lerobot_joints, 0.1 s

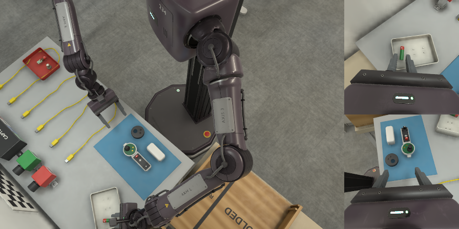R joints 76 26 -113 94 -29 9 -125, 402 75 943, -12 63 -77, 98 19 0, 73. L joints 58 66 -95 69 -16 14 -110, 586 425 908, 56 -30 -77, -48 -88 0, 23. Torso joints 877. Base. Camera 411 540 2033, -19 -31 -93, -86 51 1
{"right_j1.pos": 75.7, "right_j2.pos": 25.6, "right_j3.pos": -112.7, "right_j4.pos": 93.8, "right_j5.pos": -29.0, "right_j6.pos": 8.6, "right_j7.pos": -125.5, "right_grip.pos": 67, "left_j1.pos": 58.0, "left_j2.pos": 65.5, "left_j3.pos": -94.8, "left_j4.pos": 69.5, "left_j5.pos": -16.4, "left_j6.pos": 14.5, "left_j7.pos": -109.7, "left_grip.pos": 20, "t1.pos": 877.2, "forward.pos": 0.0, "left.pos": 0.0, "turn_left.pos": 0.0}

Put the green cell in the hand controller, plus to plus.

{"right_j1.pos": 75.7, "right_j2.pos": 25.6, "right_j3.pos": -112.7, "right_j4.pos": 93.7, "right_j5.pos": -29.0, "right_j6.pos": 8.6, "right_j7.pos": -125.5, "right_grip.pos": 67, "left_j1.pos": 56.6, "left_j2.pos": 62.8, "left_j3.pos": -94.5, "left_j4.pos": 66.6, "left_j5.pos": -14.8, "left_j6.pos": 14.5, "left_j7.pos": -109.1, "left_grip.pos": 20, "t1.pos": 877.1, "forward.pos": -0.1, "left.pos": 0.1, "turn_left.pos": 0.0}
